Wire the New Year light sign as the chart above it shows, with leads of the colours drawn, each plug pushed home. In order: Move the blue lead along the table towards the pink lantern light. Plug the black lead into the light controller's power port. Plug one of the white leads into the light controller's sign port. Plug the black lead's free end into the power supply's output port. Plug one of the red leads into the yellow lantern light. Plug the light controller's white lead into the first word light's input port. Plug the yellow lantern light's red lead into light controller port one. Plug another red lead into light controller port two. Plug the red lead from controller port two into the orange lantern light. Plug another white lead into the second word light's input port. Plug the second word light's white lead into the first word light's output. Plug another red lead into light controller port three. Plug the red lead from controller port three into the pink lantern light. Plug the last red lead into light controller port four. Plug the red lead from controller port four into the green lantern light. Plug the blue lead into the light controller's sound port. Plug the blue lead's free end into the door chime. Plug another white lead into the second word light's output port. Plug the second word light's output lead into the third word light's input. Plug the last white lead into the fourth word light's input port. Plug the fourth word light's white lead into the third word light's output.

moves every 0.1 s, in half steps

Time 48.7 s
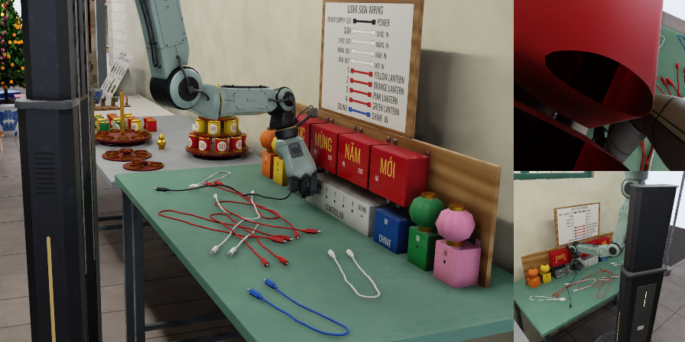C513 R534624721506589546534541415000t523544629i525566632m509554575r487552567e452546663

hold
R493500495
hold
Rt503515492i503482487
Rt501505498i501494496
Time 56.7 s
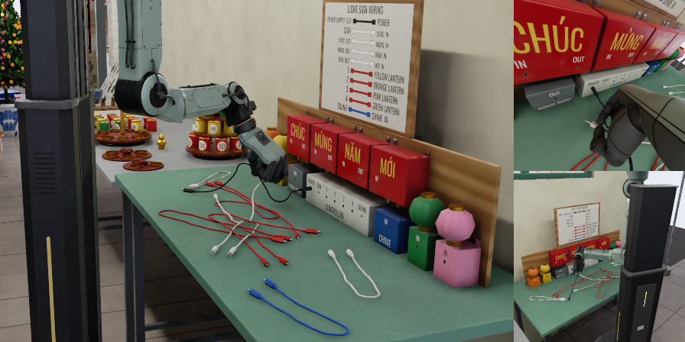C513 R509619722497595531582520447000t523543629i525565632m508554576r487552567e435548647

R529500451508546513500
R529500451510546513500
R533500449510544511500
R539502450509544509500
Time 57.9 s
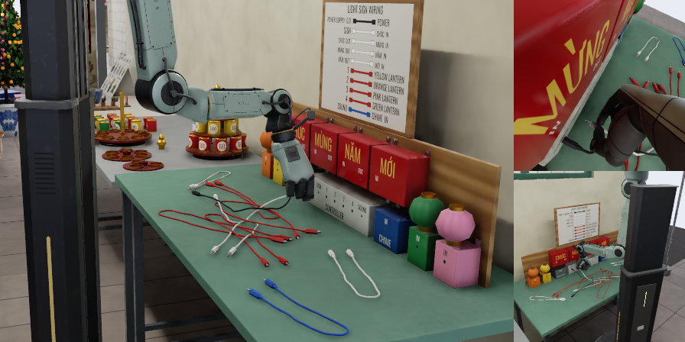C513 R531624707506589545534540415000t523543629i525565632m508554576r487552567e445548655

hold
hold
hold
hold
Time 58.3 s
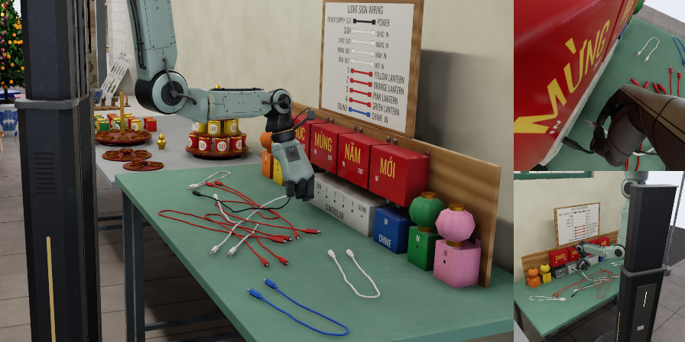C513 R531624707506589545535540415000t523543629i525565632m508554576r487552567e445548655

R508500503
R517502506502500500500
R517502506
R515500504
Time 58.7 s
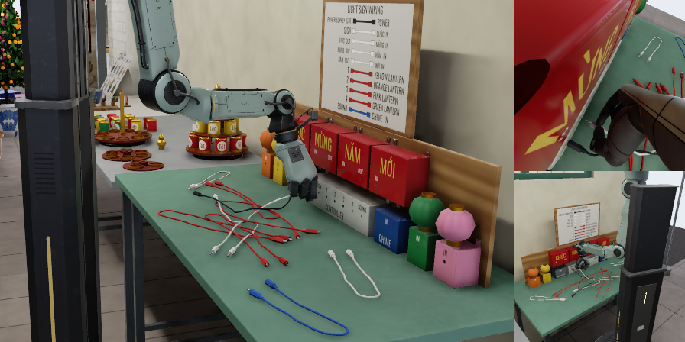C513 R534624708506589546535541416000t523543629i525565632m508554576r487552567e447548656

R511500504
R508500503
R507500503
R507498503
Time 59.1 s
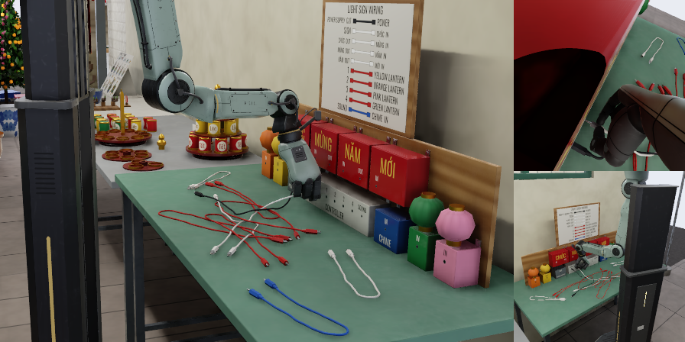C513 R536624709506589546535541416000t523543629i525565632m508554576r487552567e449547658

hold
R502500500
hold
hold
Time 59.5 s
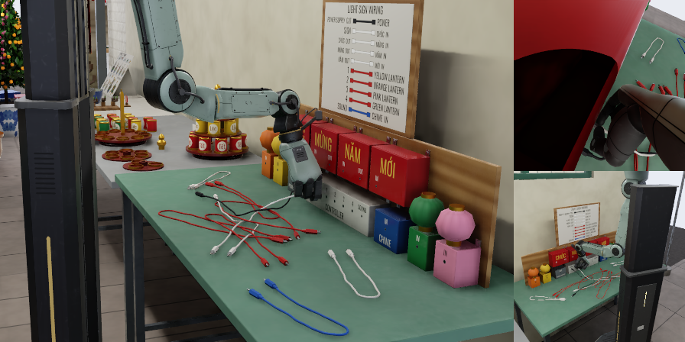C513 R536624709506589546535541416000t523543629i525565632m508554576r487552567e449547658

hold
hold
R502498502t503521488
R505498503
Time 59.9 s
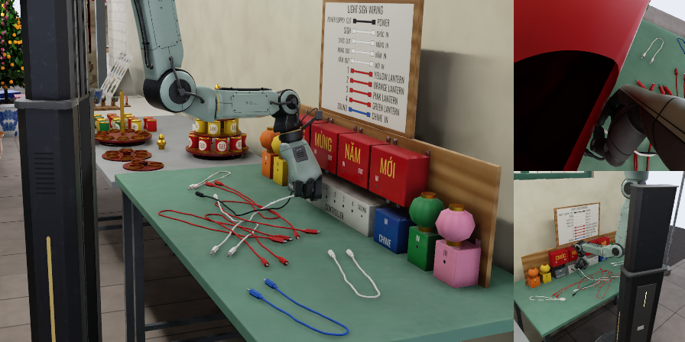C513 R536624709506589546535541416000t523543629i525565632m508554576r487552567e449547658

R507498503
R509498505
R511498506
R511496506
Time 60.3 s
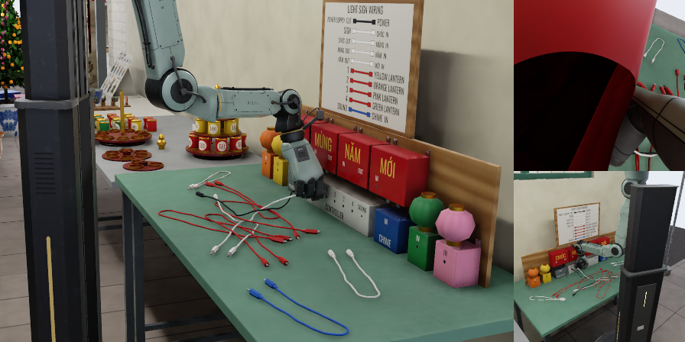C513 R537624710506589545534541415000t523543629i525565632m508554576r487552567e450547659

R511496506
R513496506
R513496508
R516494510
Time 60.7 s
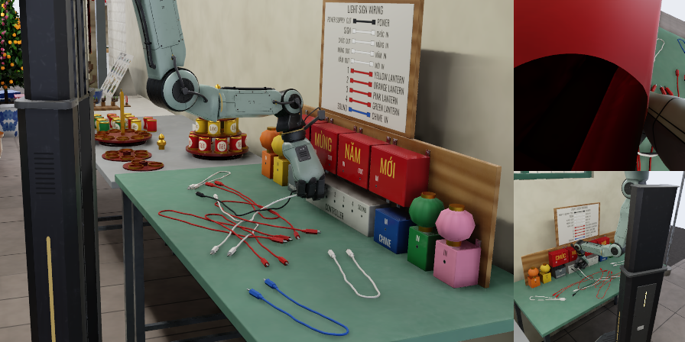C513 R538624710506589545534541415000t522543629i525565632m508554576r487552567e451547660

R518498512
R518500512
R518494510
R513492506
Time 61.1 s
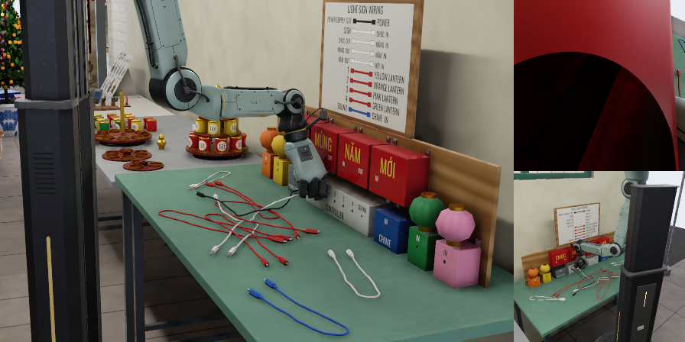C513 R539624710506589545534541415000t521543629i525565632m508554576r487552567e452547660

hold
R511494508
R511496508
hold
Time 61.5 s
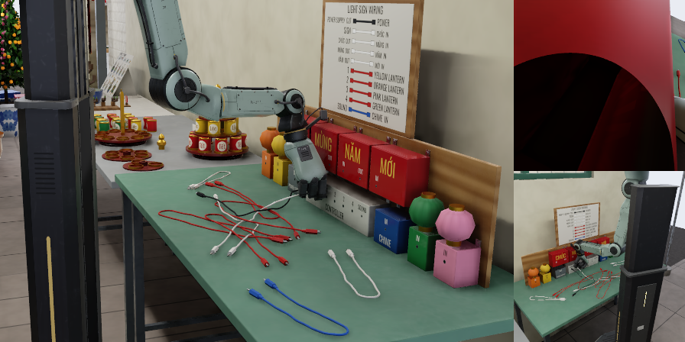C513 R539624710506589545534541415000t521543629i525565632m508554576r487552567e453547660

hold
hold
R505496505
R500498502
R494498499
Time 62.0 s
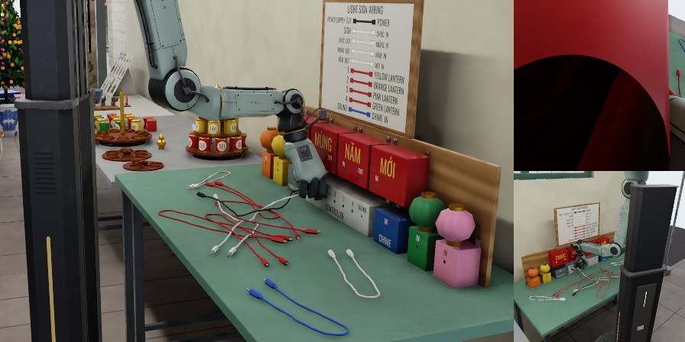C513 R539624710506589546534541415000t521543629i525565632m508554576r487552567e452547660

R490500497t506521488i505478483
hold
hold
R493500497
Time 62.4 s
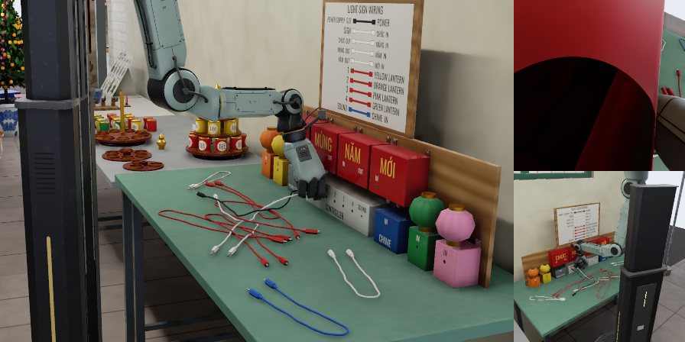C513 R539624710506589546535541416000t523543629i525565632m508554576r487552567e451547659

hold
Rt503516491i504483488
Rt501506498i501494497
R496500499t500499500i500501500
hold
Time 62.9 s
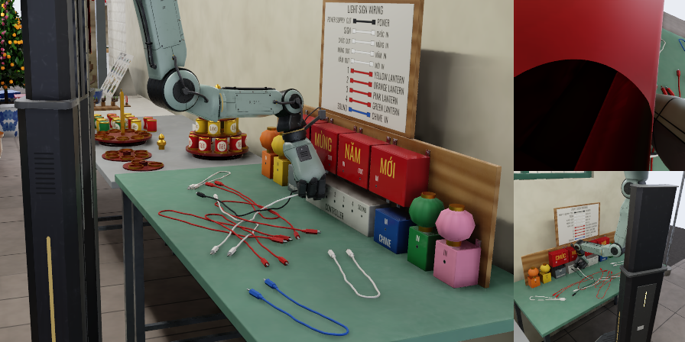C513 R539624710506589546535541416000t523542629i525566632m508554576r487552567e451547659

Rt500499500i500501500
Rt500498500i500501500
Rt500496500i500503500
Rt500494500i499509499m500499504r500498504
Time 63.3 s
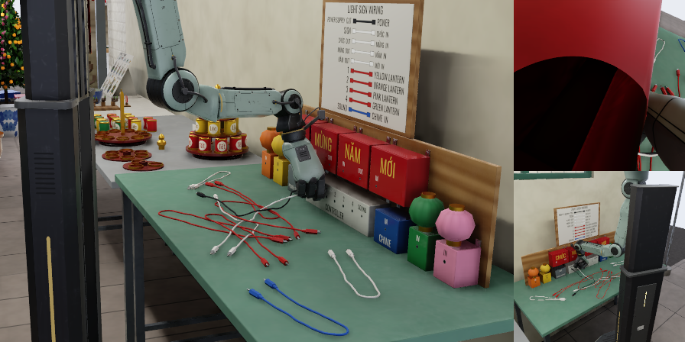C513 R538624710506589546535541416002t523539629i525568632m508554576r487552567e451547659

Rt499493500i498512498m500500507r500497507
Rt499496500i499507499m500500507r500497509
Rt499499500m500500507r500499507
R498498498t500502499i500499500m500499506r500500505
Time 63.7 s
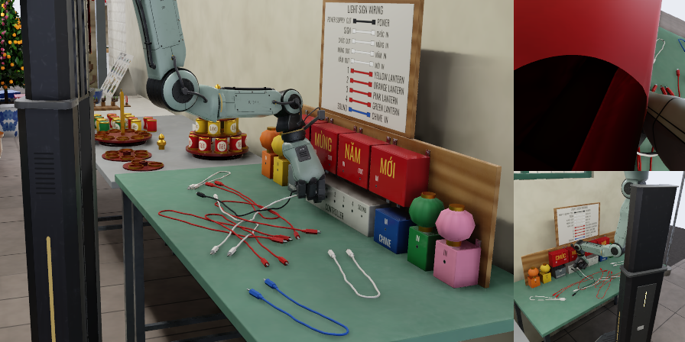C513 R538624710506589546535541416011t522535629i523577631m508553585r487549577e451547659

R485484496m500499505r500500503
R469466492498496500500t500501500m500500502
R445458494496480499500m500500501
R426460503492462497500m500500501r500500501
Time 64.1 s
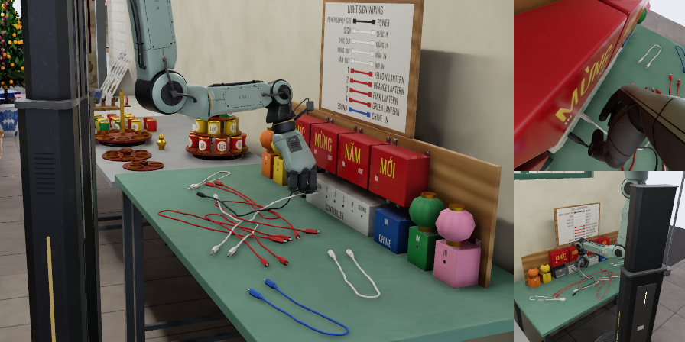C513 R529617709502590544543538419009t522536629i523577630m508552589r487549579e445548655

R419480514489448496500
R421500524489438494500
R425510527489434494500
R431512528491436491500
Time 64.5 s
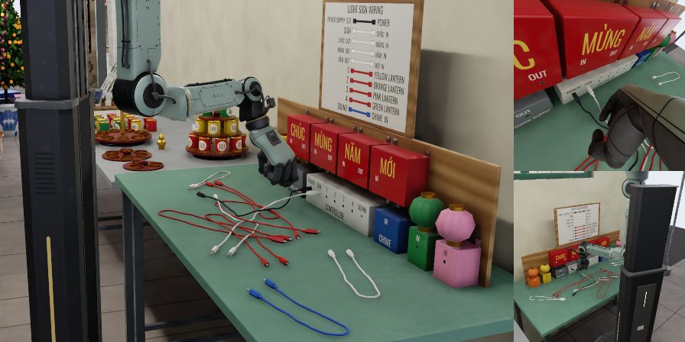C513 R512616714490594533578528444009t522536629i523577630m508552589r487549580e434548646

R435510526492436489500
R437510525492436489500
R437510525494436489500
R437510525496436488500
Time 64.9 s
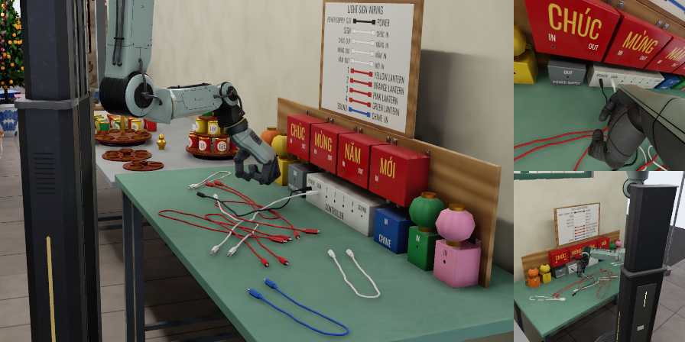C513 R497619719485597520597518486009t522536629i523577630m508552589r487549580e429548637

R435510526498436488500
R433510528502436488500
R429512529504436487500
R423512529504436487500
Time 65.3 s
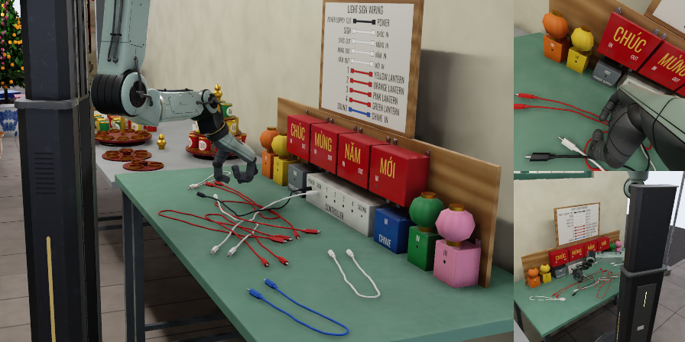C513 R483621725488598513594507533009t522536629i523577630m508552589r487549580e426546628

R420514532504440487500
R420514532505448491500
R433512526505466495500
R452508519504482499500
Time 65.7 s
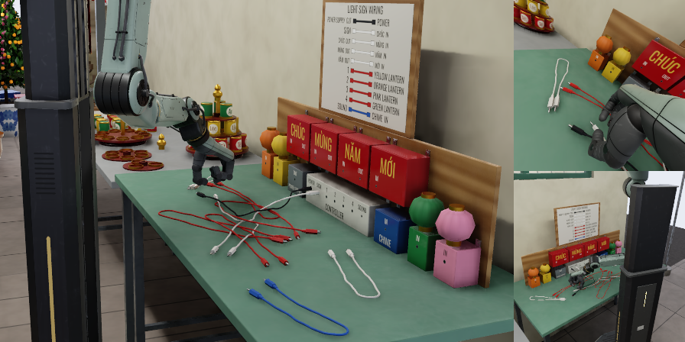C513 R467624731491599512578500562009t522536629i523577630m508552589r487549580e429545622

R473504510
hold
hold
hold
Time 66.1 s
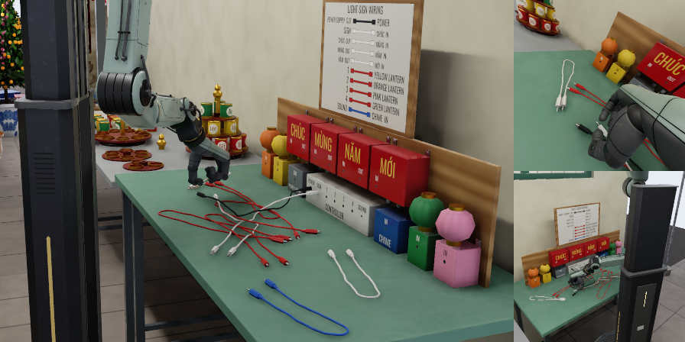C513 R465624732490599512577500563009t522536629i523577630m508552589r487549580e430545622

hold
hold
hold
R493514507
R486530516
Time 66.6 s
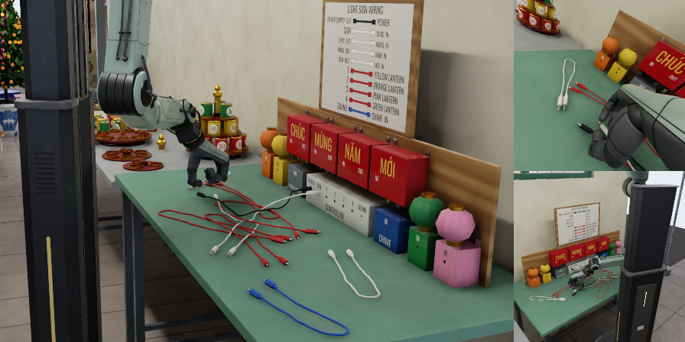C513 R464626732490599512577500563009t522536629i523577630m508552589r487549580e430545622

R486536516
R490534512
R493530507
R498522502
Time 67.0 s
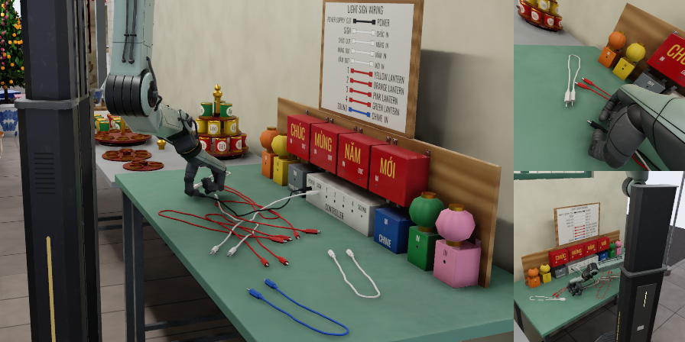C513 R462633735490599512577500563009t522536629i523577630m508552589r487549580e432546626

R500512500
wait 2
Rt500501500i500498500
R500502500t500504500i501495500
hold
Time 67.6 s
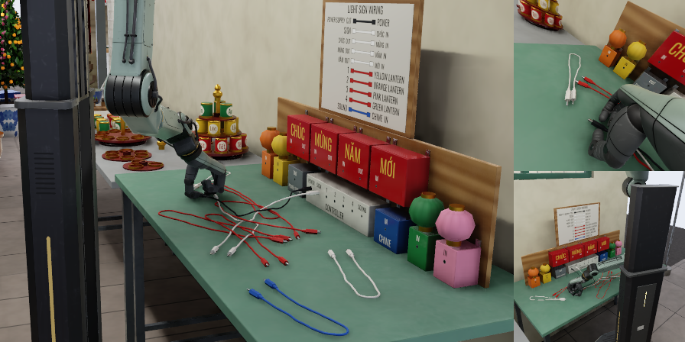C513 R462634735490599512577500563007t522538629i524575631m508552589r487549580e432546627

Ri501495500
Ri500495500
Rt500501500i500495500
Rt499502500i500495500
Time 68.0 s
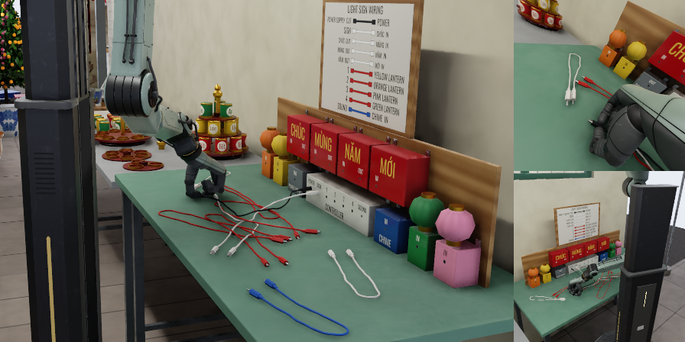C513 R462634735490599512577500563001t523541629i524569631m508552589r487549580e432546627

Rt500504500i501495500
Rt500503498i500497498r500500499
R500502498i501497498m500500498r500500498
Rt501504498i501496497m500500497r500500497
